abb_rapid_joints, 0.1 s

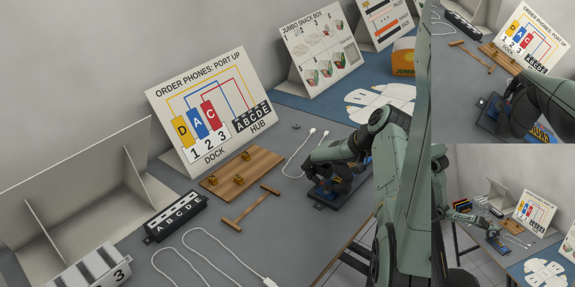R joints 78 -10 105 34 -77 -63, 275 -324 29, 2 -1 -100, 96 -29 2, 19, tips 17 28 130, 23 81 130, 8 53 89, -14 49 79. Torso joints 752. Base. Camera 115 357 660, 48 -68 -56, -86 -49 -14
MoveAbsJ [77.5,-9.7,105.4,33.7,-76.8,-62.8], vmax, fine, tool0;
g_MoveTo 19.4;
Set_thumb [17.3,28.3,129.7];
Set_index [22.9,81.1,130.1];
Set_middle [7.9,52.6,89.3];
Set_ring [-13.7,48.6,79.3];
Set_torso [752.0];
Set_base [0.0,0.0,0.0];

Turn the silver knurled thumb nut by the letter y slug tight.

MoveAbsJ [74.3,-12.3,107.3,33.0,-74.6,-60.3], vmax, fine, tool0;
g_MoveTo 16.7;
Set_thumb [22.9,31.5,128.0];
Set_index [22.7,81.5,130.3];
Set_middle [7.9,52.6,88.7];
Set_ring [-13.7,48.4,78.8];
